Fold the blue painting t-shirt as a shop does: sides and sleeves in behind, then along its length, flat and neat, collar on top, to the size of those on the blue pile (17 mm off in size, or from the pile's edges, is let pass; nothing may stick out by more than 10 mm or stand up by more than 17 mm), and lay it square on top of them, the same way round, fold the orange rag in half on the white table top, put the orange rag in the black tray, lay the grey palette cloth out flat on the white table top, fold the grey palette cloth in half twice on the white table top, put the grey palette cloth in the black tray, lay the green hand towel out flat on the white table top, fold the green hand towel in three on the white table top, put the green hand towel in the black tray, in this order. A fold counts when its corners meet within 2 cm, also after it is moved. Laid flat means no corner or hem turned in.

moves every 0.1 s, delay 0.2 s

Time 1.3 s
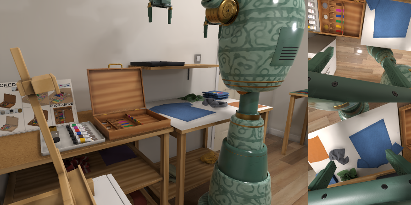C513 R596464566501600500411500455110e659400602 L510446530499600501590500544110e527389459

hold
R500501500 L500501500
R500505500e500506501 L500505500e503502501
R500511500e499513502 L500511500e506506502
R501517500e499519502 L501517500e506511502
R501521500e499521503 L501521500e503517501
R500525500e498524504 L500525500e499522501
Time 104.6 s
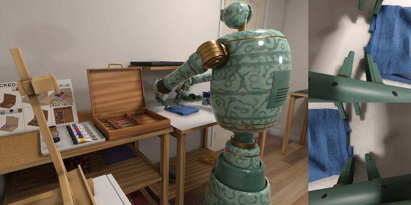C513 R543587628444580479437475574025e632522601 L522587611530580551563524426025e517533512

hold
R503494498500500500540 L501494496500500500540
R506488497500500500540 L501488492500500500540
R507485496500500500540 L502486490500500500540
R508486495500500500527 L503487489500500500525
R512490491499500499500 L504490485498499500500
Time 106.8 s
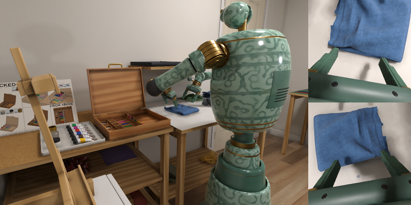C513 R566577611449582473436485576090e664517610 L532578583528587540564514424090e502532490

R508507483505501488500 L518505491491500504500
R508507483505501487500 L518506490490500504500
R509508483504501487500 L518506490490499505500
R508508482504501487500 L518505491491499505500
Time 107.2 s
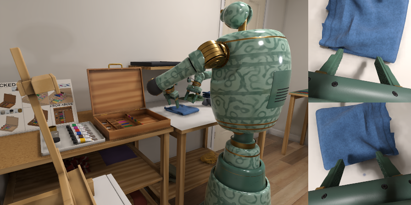C513 R568579606459589478435489575070e662515611 L538580581524592532564509424070e503531494

R509507482505501487500 L518506491491500504500
R508507484505501488500 L517506491491500504500
R505509490503501492500 L511508494494500502500
R502511496 L504510497
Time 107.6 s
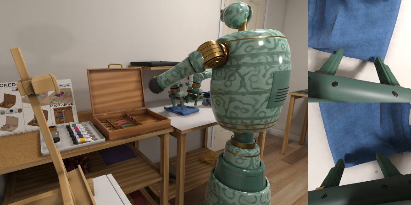C513 R572582599477596484435497576070e655512612 L545583577518597519564503424070e506530500

R501511499 L501511499499500500500
R501511499 L501511500
R500511500 L501511500
R500511500 L500510499
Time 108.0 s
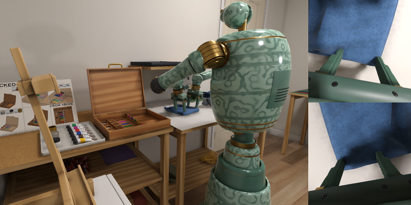C513 R573587596484598487436499576070e652513611 L548587575516598513565500424070e508531503

L500506499
hold
R500500500 L500501500
hold
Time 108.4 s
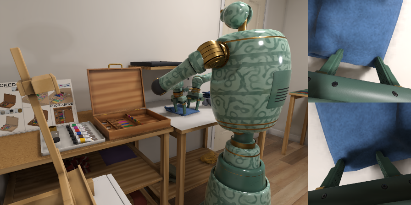C513 R574591596484598487435499576070e651515610 L548591575516598513565500424070e509533502

hold
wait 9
R500493500 L500494500
R500486500 L500487500
R500483500 L500483500
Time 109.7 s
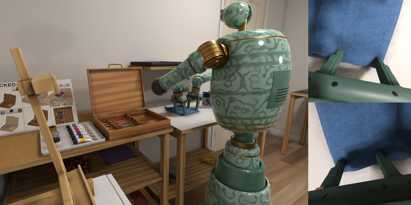C513 R574591596484598487435499576070e651515610 L548591575516598513565500424070e509533503

R499484500 L499484501
R494488506 L494489507
R489494514 L489494513
R485496518 L485496517
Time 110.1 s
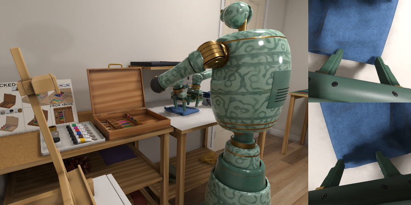C513 R573584596483598487435499576070e652512611 L548585576516598513565500424070e507530503

R486497517 L486497517
R491497509 L492497511
R497499503
hold
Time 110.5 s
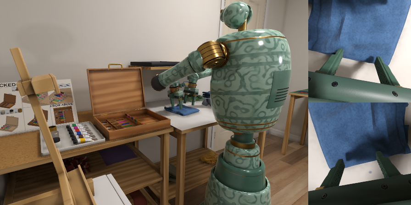C513 R567583603484598487435499576070e647510611 L542583583516598513565499424070e509528507

L500500499
R500499500499500501500 L500500500501500500500
R497498502497500506500 L498499503505500497500
R494498504494499511500 L496497506508500494500
